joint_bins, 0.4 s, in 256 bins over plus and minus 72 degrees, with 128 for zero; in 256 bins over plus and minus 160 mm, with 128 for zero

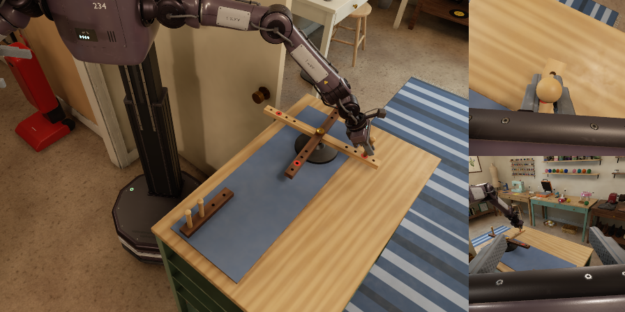R joints 44 44 -13 113 -65 36 -115, 444 -54 591, -3 100 -7, 100 3 5, 110. L joints 0 87 -79 45 -3 8 -17, 135 897 114, 9 56 -83, 98 -20 -2, 15. Torso joints 911. Base. Camera 1090 529 1087, -66 -8 -74, -12 99 0

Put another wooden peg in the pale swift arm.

128 128 128 128 128 128 128 255 129 122 129 120 127 130 126 0 128 128 128 128
